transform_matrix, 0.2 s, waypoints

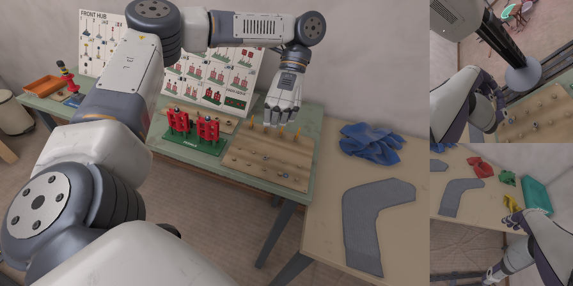R 425 -441 254, 0 0 -100, 100 0 0, 96, tips 15 -12 123, 21 106 124, 4 106 125, -13 107 122, -28 104 102. L 492 270 174, 0 0 -100, 91 40 0, 0, tips 17 -41 106, 19 -52 108, 6 -44 71, -10 -40 63, -21 -39 57. Base. Head 47 46. Camera 104 59 534, 47 51 -72, 74 -68 0
right matrix: 0.000 1.000 0.000 0.425 1.000 0.000 0.000 -0.441 0.000 0.000 -1.000 0.254; gripper: 0.096; thumb: 0.015 -0.012 0.123; index: 0.021 0.106 0.124; middle: 0.004 0.106 0.125; ring: -0.013 0.107 0.122; little: -0.028 0.104 0.102
left matrix: -0.405 0.914 0.003 0.492 0.914 0.405 -0.002 0.270 -0.003 0.002 -1.000 0.174; gripper: 0.000; thumb: 0.017 -0.041 0.106; index: 0.019 -0.052 0.108; middle: 0.006 -0.044 0.071; ring: -0.010 -0.040 0.063; little: -0.021 -0.039 0.057
base: 0.000 0.000 0.000
head: 0.828 0.800

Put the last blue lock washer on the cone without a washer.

right matrix: 0.000 1.000 0.000 0.425 1.000 0.000 0.000 -0.440 0.000 0.000 -1.000 0.254
left matrix: -0.405 0.914 0.003 0.497 0.914 0.405 -0.002 0.255 -0.002 0.002 -1.000 0.168; thumb: 0.017 -0.036 0.106; index: 0.018 -0.057 0.108; middle: 0.006 -0.044 0.072; ring: -0.010 -0.040 0.064; little: -0.020 -0.039 0.058
